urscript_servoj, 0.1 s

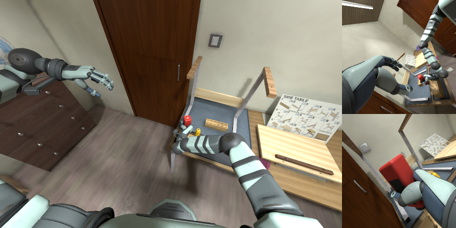R joints 75 3 52 74 15 95 51, 618 -35 228, 94 33 -7, 33 -94 6, 6, tips 17 28 100, 16 50 102, 4 42 101, -10 50 101. L joints 159 50 -4 82 -69 -66 -36, 446 283 573, 10 -50 -86, -15 85 -51, 52, tips 13 -7 104, 20 -71 106, 5 -72 105, -8 -34 55. Torso joints 830. Base. Head 6 48. Camera 134 10 822, 67 6 -74, 10 -100 0
servoj([1.3114, 0.0464, 0.9116, 1.2985, 0.2593, 1.6545, 0.8883]) # right
rq_move(237) # right
set_thumb([0.017, 0.028, 0.100]) # right
set_index([0.016, 0.050, 0.102]) # right
set_middle([0.004, 0.042, 0.101]) # right
set_ring([-0.010, 0.050, 0.101]) # right
servoj([2.7758, 0.8645, -0.0611, 1.4284, -1.2090, -1.1555, -0.6299]) # left
rq_move(91) # left
set_thumb([0.013, -0.007, 0.104]) # left
set_index([0.020, -0.071, 0.106]) # left
set_middle([0.005, -0.072, 0.105]) # left
set_ring([-0.008, -0.034, 0.055]) # left
set_torso([0.830])
set_base([0.000, 0.000, 0.0000])
set_head([0.0968, 0.8346])

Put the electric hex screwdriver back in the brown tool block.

servoj([1.3022, 0.0373, 0.9049, 1.2770, 0.2553, 1.6440, 0.8892]) # right
rq_move(255) # right
set_thumb([0.020, 0.062, 0.081]) # right
set_index([0.017, 0.028, 0.093]) # right
set_middle([0.004, 0.038, 0.099]) # right
set_ring([-0.010, 0.045, 0.100]) # right
servoj([2.7760, 0.8644, -0.0627, 1.4293, -1.2094, -1.1550, -0.6310]) # left
rq_move(92) # left
set_index([0.020, -0.072, 0.106]) # left
